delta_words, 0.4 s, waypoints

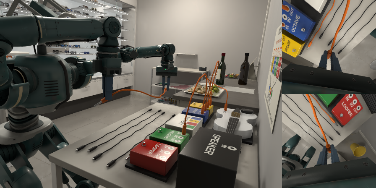R -103 150 629, 0 100 -2, 49 -2 -87, 12. L 145 201 1081, 3 100 9, -99 2 12, 12. Base. Camera 1179, 1 22 98, 100 -4 0

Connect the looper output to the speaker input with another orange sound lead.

R right 32 up 15 near 59 tipaway 4 cw 21 tipright 17 close 12 L left 37 up 20 near 99 tipnear 16 ccw 17 tipright 1 close 12 B500500500
